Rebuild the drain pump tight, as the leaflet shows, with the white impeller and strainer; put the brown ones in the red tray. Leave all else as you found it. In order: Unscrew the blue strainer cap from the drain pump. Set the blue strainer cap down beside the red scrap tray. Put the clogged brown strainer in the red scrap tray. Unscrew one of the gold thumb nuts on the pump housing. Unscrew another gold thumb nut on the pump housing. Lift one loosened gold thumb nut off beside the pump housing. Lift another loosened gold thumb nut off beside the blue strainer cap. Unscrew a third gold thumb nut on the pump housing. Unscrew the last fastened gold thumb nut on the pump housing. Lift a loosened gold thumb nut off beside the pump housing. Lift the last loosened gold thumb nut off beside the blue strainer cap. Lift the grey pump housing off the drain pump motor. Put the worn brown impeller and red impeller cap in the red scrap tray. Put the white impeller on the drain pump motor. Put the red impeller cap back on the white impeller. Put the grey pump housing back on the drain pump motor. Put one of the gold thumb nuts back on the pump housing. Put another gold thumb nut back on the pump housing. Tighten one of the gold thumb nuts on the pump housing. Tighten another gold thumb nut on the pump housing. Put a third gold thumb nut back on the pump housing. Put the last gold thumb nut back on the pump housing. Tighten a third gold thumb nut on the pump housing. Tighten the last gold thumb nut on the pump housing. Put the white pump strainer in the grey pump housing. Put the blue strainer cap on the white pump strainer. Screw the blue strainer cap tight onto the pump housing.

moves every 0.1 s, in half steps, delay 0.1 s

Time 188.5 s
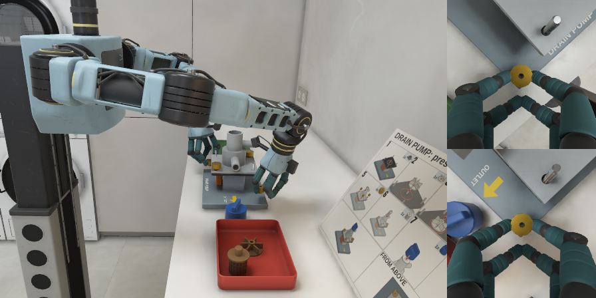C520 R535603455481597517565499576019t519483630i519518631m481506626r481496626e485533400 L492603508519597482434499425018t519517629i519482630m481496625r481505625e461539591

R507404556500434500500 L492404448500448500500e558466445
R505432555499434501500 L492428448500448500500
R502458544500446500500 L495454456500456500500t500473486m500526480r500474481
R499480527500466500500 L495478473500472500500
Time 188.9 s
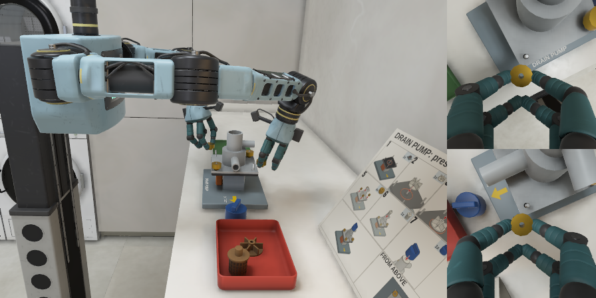C520 R536588464475596509533500594019t519483630i519518631m481506626r481496626e488527412 L491588500523597489457500410018t519517629i519482630m481496625r481505625e469533583

hold
hold
hold
L499498499
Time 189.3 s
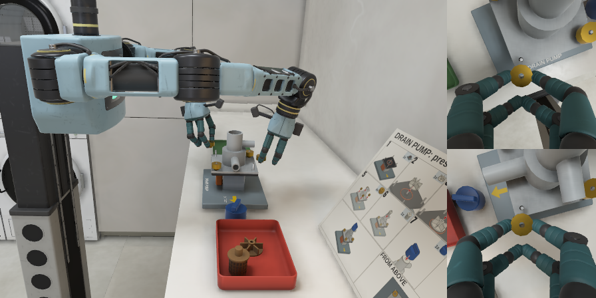C520 R536586466475596506523500597019t519483630i519518631m481506626r481496626e488526418 L491586498524597491466500406018t519517629i519482630m481496625r481505625e473533579

hold
hold
L499500499
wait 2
R494498500 L500498497
R490500502 L504500496
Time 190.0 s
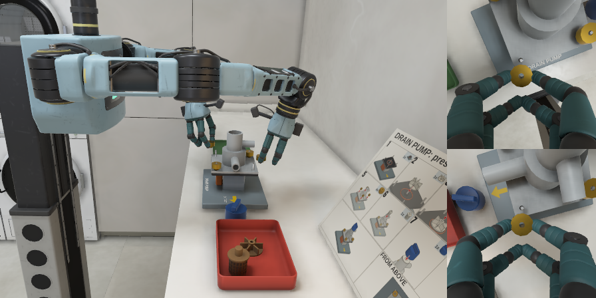C520 R536586466475597506523500597019t519483630i519518631m481506626r481496626e488526417 L491587497524597491465500406018t519517629i519482630m481496625r481505625e473533579

R487500502 L508500494
R484500502 L508500494
R483500503 L508500494
R483500503499500499500 L510500496
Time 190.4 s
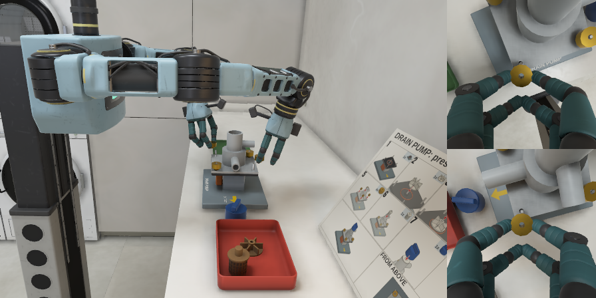C520 R535587467475597506523500597019t519483630i519518631m481506626r481496626e488526416 L492587497524597491465500406018t519517629i519482630m481496625r481505625e474533578

R483500503 L510500496
R483500503 L510500496
R486500503 L510500496501500499500
R490502502
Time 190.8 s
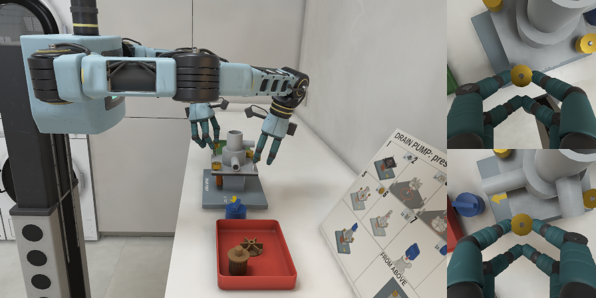C520 R532587467475597506523500597019t519483630i519518631m481506626r481496626e488526414 L494587496524597491465500406018t519517629i519482630m481496625r481505625e474533577

L500502497
R496502499 L499504499
R496504499t499521491i501463478 L497504500
R496506499 L497506500t500473487i500544468
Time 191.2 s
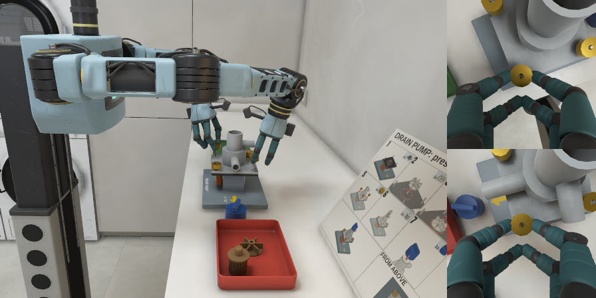C520 R532587468475597506523500597019t519483630i519518631m481506626r481496626e488526414 L495588496524597491465500406018t519517629i519482630m481496625r481505625e475533576

R496510499 L496508499
R497512500i501464478 L496512499
R497512500 L499512499
R497512500t500520491i501465479r500520487 L499512499t500473487i500542470m500525482r500475482
